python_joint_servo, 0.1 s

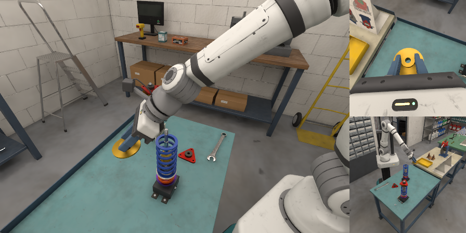R joints -37 9 123 61 18 102, 452 366 325, 32 57 -75, 87 -49 0, 32. Torso joints 476. Camera 112 446 652, 66 -47 -59, -56 -82 3
arm.servo_j([-0.639, 0.158, 2.154, 1.056, 0.311, 1.781])
arm.gripper.move(0.032)
torso.move(0.476)

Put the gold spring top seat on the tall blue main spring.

arm.servo_j([-0.520, 0.078, 2.151, 1.073, 0.513, 1.586])
arm.gripper.move(0.000)
